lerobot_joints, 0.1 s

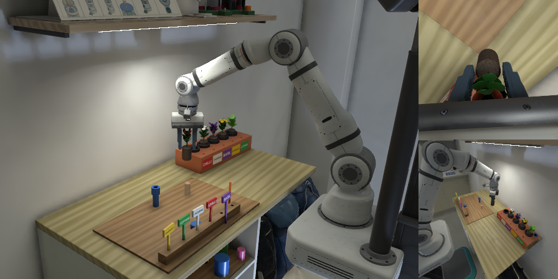R joints -9 30 91 0 59 55, 623 88 146, 0 0 -100, 72 69 0, 39. Torso joints 488. Base. Camera -215 1119 665, 55 -76 -35, -80 -59 3
{"j1.pos": -8.8, "j2.pos": 29.9, "j3.pos": 90.9, "j4.pos": 0.3, "j5.pos": 59.3, "j6.pos": 54.8, "grip.pos": 36, "t1.pos": 488.3, "forward.pos": 0.0, "left.pos": 0.0, "turn_left.pos": 0.0}

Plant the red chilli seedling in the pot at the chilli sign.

{"j1.pos": -4.0, "j2.pos": 32.6, "j3.pos": 85.6, "j4.pos": 0.1, "j5.pos": 61.9, "j6.pos": 50.2, "grip.pos": 35, "t1.pos": 488.3, "forward.pos": 0.0, "left.pos": 0.0, "turn_left.pos": 0.0}
